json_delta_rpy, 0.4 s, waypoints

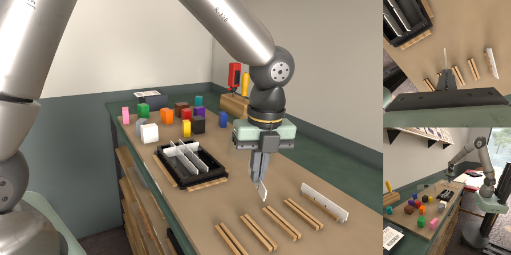R 460 -171 101, 0 -1 -100, 75 -66 1, 2. Base. Camera 37 -386 401, 66 64 -39, 70 -71 1

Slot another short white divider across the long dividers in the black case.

{"arm": {"position": {"x": 10.8, "y": 116.9, "z": -0.8}, "rotation": {"roll": 0.3, "pitch": 0.1, "yaw": -35.8}, "grip": 0.00}, "base": {"forward": -0.2, "left": 0.1, "turn_left": 0.0}}
